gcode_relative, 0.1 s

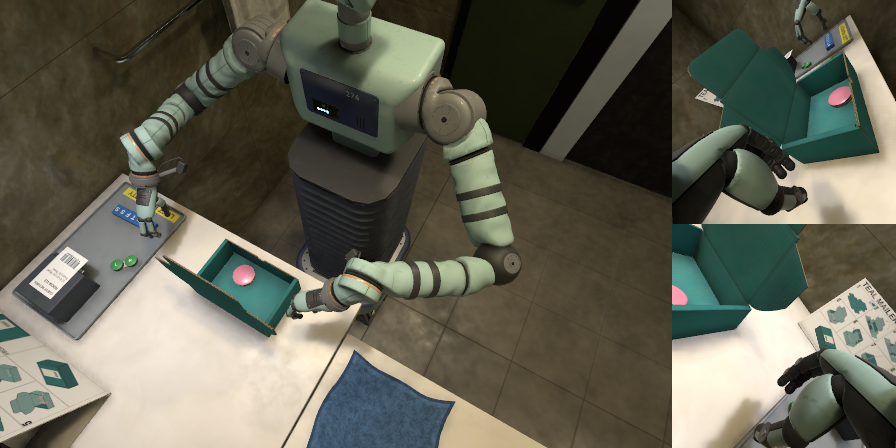R 468 -304 924, -1 0 -100, 96 29 -1, 46, tips 13 10 104, 17 68 105, 4 69 105. L 479 132 933, 6 -8 -99, -61 79 -10, 20, tips 13 -23 105, 18 -55 106, 3 -56 105. Base. Camera 656 327 1757, -42 -26 -87, -50 87 -2

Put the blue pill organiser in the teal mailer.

T1 G91 G1 X1.0 Y-21.6 Z-2.4 A0.2 B-0.2 C-3.7 S46.0
T2 G91 G1 X0.0 Y0.0 Z0.0 A0.0 B0.0 C0.0 S20.3
